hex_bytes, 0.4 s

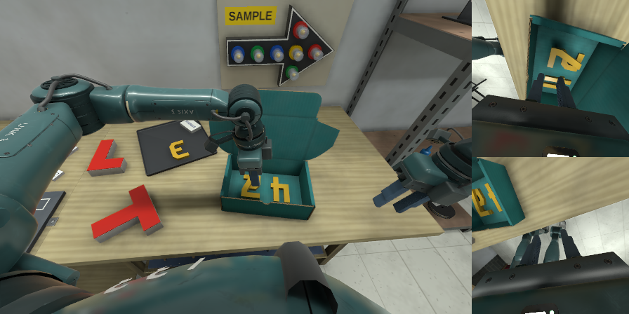R 327 367 218, -26 97 3, 96 26 -13, 40. L 51 400 317, 17 99 -2, 12 0 99, 26. Base. Head 15 46. Camera 509, 0 72 69, 100 0 0

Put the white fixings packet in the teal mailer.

800800800800800800A2EB7B83268978E71F64B47B800800800800800
